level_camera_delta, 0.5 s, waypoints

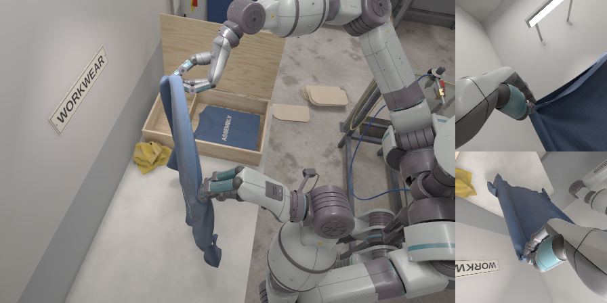R -108 569 618, -96 15 -22, 25 75 -61, 0, tips 23 55 151, 37 65 154, 7 66 153. L -1 566 259, -81 58 10, 57 81 -8, 0, tips 21 -54 151, 29 -70 154, 5 -68 153. Base. Camera 2146, 5 84 54, 100 -6 0

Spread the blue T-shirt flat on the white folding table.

R568513495505503500500t503525487i492482491m500491496 L491513477500491499500t504474488i500522490m501508496 B500500500
